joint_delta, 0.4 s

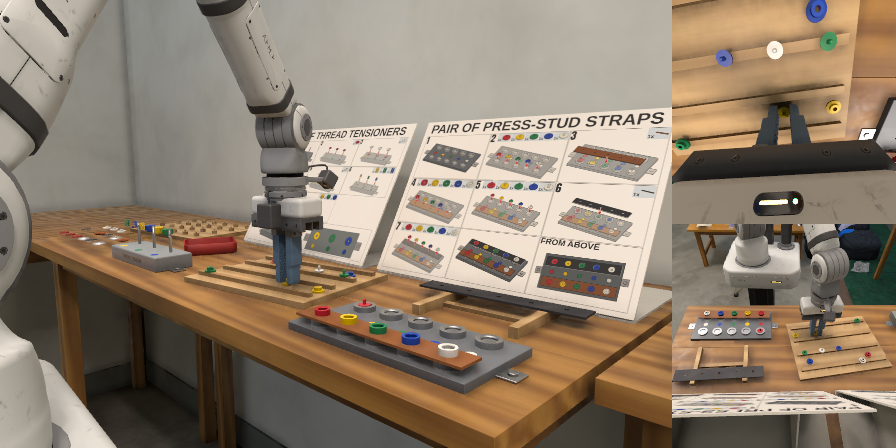R joints -29 31 105 0 44 21, 515 256 26, 0 0 -100, 15 -99 0, 14. Torso joints 400. Camera 65 -409 212, 63 77 -13, 77 -64 -2

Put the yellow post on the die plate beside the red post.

R500500499500501500486
